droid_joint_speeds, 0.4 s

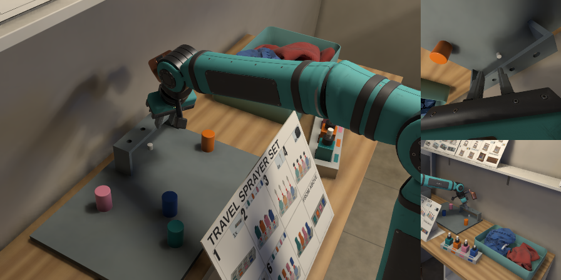R joints 2 1 106 -9 50 23, 746 -46 130, 38 -14 -91, 34 94 0, 29. Base. Camera 78 595 824, 49 -61 -63, -75 -66 5

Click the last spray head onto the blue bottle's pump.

[0.17, -0.02, 0.22, 0.91, -0.45, -1.68, 0.74, 0.000, 0.000, 0.000]
